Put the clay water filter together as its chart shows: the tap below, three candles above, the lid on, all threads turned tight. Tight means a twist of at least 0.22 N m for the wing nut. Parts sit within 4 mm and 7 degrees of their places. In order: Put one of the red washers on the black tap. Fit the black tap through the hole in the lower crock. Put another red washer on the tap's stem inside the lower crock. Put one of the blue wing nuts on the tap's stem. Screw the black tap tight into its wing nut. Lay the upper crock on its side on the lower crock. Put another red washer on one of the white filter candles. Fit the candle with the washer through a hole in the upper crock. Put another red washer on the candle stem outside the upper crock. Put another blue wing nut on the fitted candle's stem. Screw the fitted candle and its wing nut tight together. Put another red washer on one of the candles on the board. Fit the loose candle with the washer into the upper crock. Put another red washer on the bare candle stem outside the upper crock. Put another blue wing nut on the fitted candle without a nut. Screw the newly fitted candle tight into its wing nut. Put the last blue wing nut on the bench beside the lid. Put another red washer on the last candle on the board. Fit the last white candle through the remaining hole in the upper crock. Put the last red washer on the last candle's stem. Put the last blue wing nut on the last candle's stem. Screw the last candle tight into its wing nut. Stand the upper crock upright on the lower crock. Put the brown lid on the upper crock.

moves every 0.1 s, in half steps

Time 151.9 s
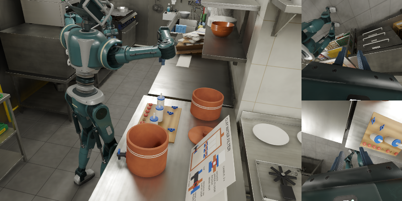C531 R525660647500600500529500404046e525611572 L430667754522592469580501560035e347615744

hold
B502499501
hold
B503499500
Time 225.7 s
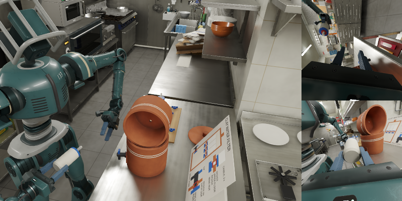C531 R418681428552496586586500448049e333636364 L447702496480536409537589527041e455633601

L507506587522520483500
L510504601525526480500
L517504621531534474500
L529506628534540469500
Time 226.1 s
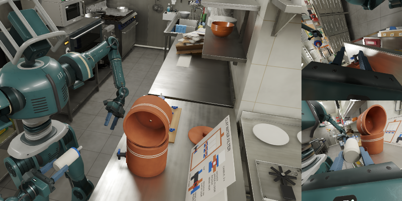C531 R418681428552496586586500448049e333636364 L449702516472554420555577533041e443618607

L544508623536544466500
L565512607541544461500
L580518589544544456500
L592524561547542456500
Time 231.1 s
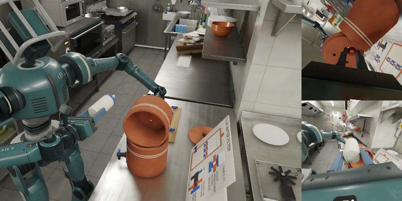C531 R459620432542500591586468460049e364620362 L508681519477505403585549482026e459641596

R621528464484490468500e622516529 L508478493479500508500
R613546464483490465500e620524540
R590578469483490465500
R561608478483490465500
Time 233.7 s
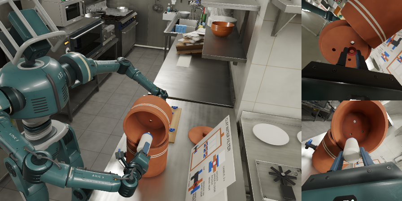C531 R498677452524506597555417492049e412652396 L509674508477494403583550477026e461645594

R522506566
R520506560
R516504551
R509504528
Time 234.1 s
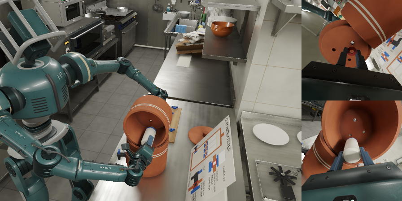C531 R502678464524506597555417492049e417653404 L509674508477494403583550477026e461645594

hold
hold
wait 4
R492496514
R484490528
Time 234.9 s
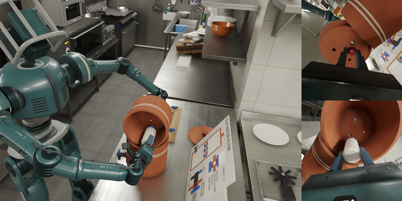C531 R501678465524506597555417492049e417653403 L509674508477494403583550477026e461645594

R483486534
R485484542
R493484531505498499500 L498500503498500499500
hold
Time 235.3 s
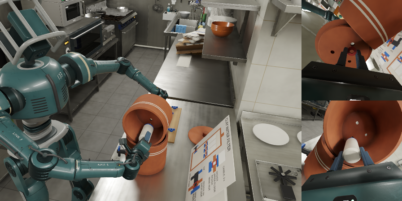C531 R499677470524507597555417492049e415653400 L509674508477493403584550477026e461645594

hold
hold
R501492510
R500492500
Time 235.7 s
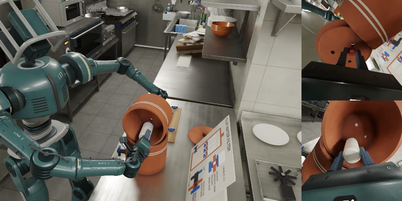C531 R499676471524506597555417491049e415653401 L509674509477493403584550477026e461645594

R500490500
R501494505500500500500
R502498513
R502500513
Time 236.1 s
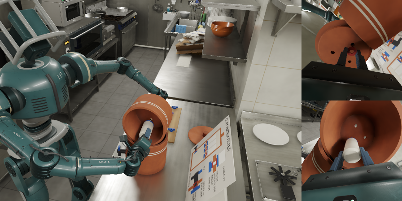C531 R499675473523506597555417492049e416653402 L509674508477493403584550477026e461645594

R502500508
R502500508
R503500511e506494506
R503500511
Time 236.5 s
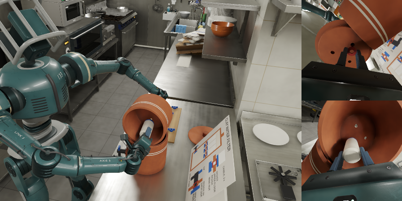C531 R500675475524506597555417492049e417653403 L509675508477493403584550477026e461645594

R503498511
R503500511
R503500511
R501500510
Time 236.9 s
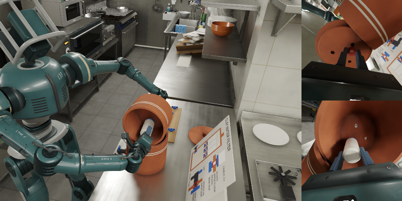C531 R500675477523506597555417492049e417652404 L509674508477493403584550477026e461645594

R500498500
R498498499
hold
hold
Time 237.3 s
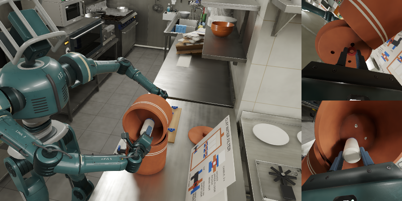C531 R500675477524506597555417492049e417652404 L509675508477493403584550477026e461645594

R500500500
hold
R499502497
R497504489
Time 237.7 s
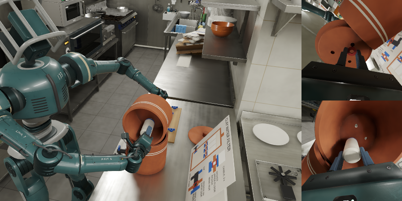C531 R500676476523506597555417492049e417653404 L509674508477493403584550477026e461645594

R496506479
R494502471
R494500475
R496498486
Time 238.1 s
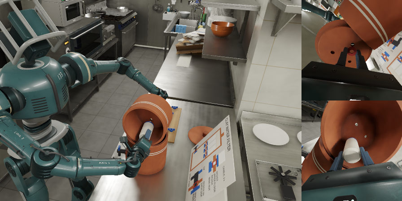C531 R499676471524506597555417492049e416653401 L509674508477493403584550477026e461645594

hold
hold
hold
R501498503
R501498505
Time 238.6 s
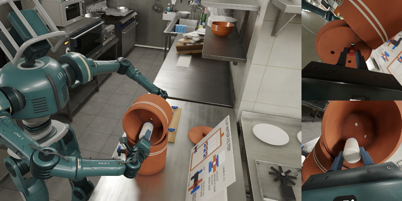C531 R499676471524506597555417492049e416653401 L509674508477493403584550477026e461645594

R501500510
R503500511
R502500513
R503500511
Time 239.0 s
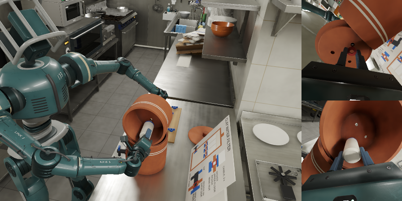C531 R500676473524506597555417492049e416653403 L509674508477493403584550477026e461645594

R502500513
R503498511
R503498511
R503500511
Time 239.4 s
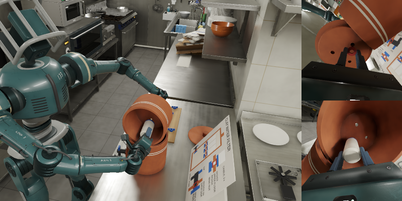C531 R500676476523506597555417492049e417653404 L509674508477493403584550477026e461645594

R503500511
R503500511
R503500511
R503500511
